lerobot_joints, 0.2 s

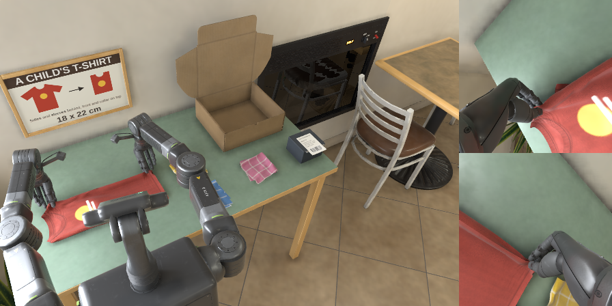R joints 97 12 -87 28 86 -86 16, 656 -191 29, -56 0 -83, 83 0 -56, 0, tips 15 38 125, 21 50 126, 4 50 125, -13 47 122, -28 49 110. L joints 95 9 -78 27 77 -89 17, 656 170 30, -56 0 -83, -83 -1 56, 0, tips 15 -38 126, 22 -52 126, 4 -52 125, -13 -47 122, -27 -49 110. Torso joints 193. Base. Camera -365 57 1157, 60 -38 -71, -50 -87 4
{"right_j1.pos": 96.6, "right_j2.pos": 11.8, "right_j3.pos": -87.2, "right_j4.pos": 28.0, "right_j5.pos": 86.1, "right_j6.pos": -86.2, "right_j7.pos": 16.2, "right_grip.pos": 0, "right_thumb_x.pos": 15.0, "right_thumb_y.pos": 37.6, "right_thumb_z.pos": 124.8, "right_index_x.pos": 21.2, "right_index_y.pos": 50.4, "right_index_z.pos": 125.7, "right_middle_x.pos": 4.2, "right_middle_y.pos": 50.4, "right_middle_z.pos": 125.5, "right_ring_x.pos": -12.9, "right_ring_y.pos": 47.4, "right_ring_z.pos": 121.8, "right_little_x.pos": -28.0, "right_little_y.pos": 49.2, "right_little_z.pos": 109.6, "left_j1.pos": 94.7, "left_j2.pos": 8.9, "left_j3.pos": -78.0, "left_j4.pos": 26.6, "left_j5.pos": 76.9, "left_j6.pos": -88.6, "left_j7.pos": 17.5, "left_grip.pos": 0, "left_thumb_x.pos": 15.1, "left_thumb_y.pos": -38.4, "left_thumb_z.pos": 125.5, "left_index_x.pos": 22.4, "left_index_y.pos": -51.6, "left_index_z.pos": 126.0, "left_middle_x.pos": 4.5, "left_middle_y.pos": -51.8, "left_middle_z.pos": 125.2, "left_ring_x.pos": -12.8, "left_ring_y.pos": -46.9, "left_ring_z.pos": 121.7, "left_little_x.pos": -27.1, "left_little_y.pos": -49.0, "left_little_z.pos": 109.6, "t1.pos": 193.1, "forward.pos": 0.0, "left.pos": 0.0, "turn_left.pos": 0.0}

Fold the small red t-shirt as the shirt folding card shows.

{"right_j1.pos": 97.5, "right_j2.pos": 15.8, "right_j3.pos": -87.0, "right_j4.pos": 36.3, "right_j5.pos": 85.5, "right_j6.pos": -86.7, "right_j7.pos": 20.5, "right_grip.pos": 0, "right_thumb_x.pos": 16.7, "right_thumb_y.pos": 57.1, "right_thumb_z.pos": 118.0, "right_index_x.pos": 20.0, "right_index_y.pos": 40.3, "right_index_z.pos": 121.6, "right_middle_x.pos": 4.6, "right_middle_y.pos": 45.7, "right_middle_z.pos": 123.2, "right_ring_x.pos": -12.9, "right_ring_y.pos": 47.4, "right_ring_z.pos": 121.8, "right_little_x.pos": -27.9, "right_little_y.pos": 49.2, "right_little_z.pos": 109.6, "left_j1.pos": 94.8, "left_j2.pos": 13.2, "left_j3.pos": -77.5, "left_j4.pos": 35.7, "left_j5.pos": 76.8, "left_j6.pos": -89.9, "left_j7.pos": 22.0, "left_grip.pos": 0, "left_thumb_x.pos": 16.9, "left_thumb_y.pos": -61.3, "left_thumb_z.pos": 116.8, "left_index_x.pos": 20.0, "left_index_y.pos": -38.7, "left_index_z.pos": 120.7, "left_middle_x.pos": 4.5, "left_middle_y.pos": -46.8, "left_middle_z.pos": 123.1, "left_ring_x.pos": -12.8, "left_ring_y.pos": -46.8, "left_ring_z.pos": 121.7, "left_little_x.pos": -27.0, "left_little_y.pos": -49.0, "left_little_z.pos": 109.6, "t1.pos": 193.2, "forward.pos": 0.0, "left.pos": -0.1, "turn_left.pos": 0.0}
